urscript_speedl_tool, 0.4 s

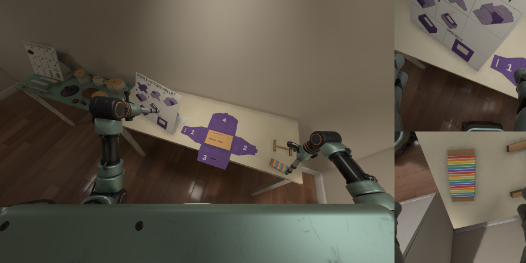R 516 699 263, 0 100 0, 53 0 85, 126, tips 0 -80 142, 12 79 144, -12 79 144. L -269 476 424, 0 77 64, 100 0 0, 126, tips 0 75 145, 12 -74 147, -12 -74 147. Base. Head 0 57. Camera 818, 0 84 54, 100 0 0

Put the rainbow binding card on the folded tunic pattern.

speedl(in_tool([0.003, 0.002, 0.062, 0.00, 0.00, 0.00]), a=5) # right
rq_move(17) # right
set_thumb([0.000, 0.034, 0.009]) # right
set_index([0.000, -0.028, 0.008]) # right
set_middle([0.000, -0.033, 0.006]) # right
speedl(in_tool([0.000, 0.000, -0.001, 0.00, 0.00, 0.00]), a=5) # left
rq_move(0) # left
set_thumb([0.000, 0.000, 0.000]) # left
set_index([0.000, 0.000, 0.000]) # left
set_middle([0.000, 0.000, 0.000]) # left
set_base([0.000, 0.000, 0.000])
set_head([0.00, 0.00])
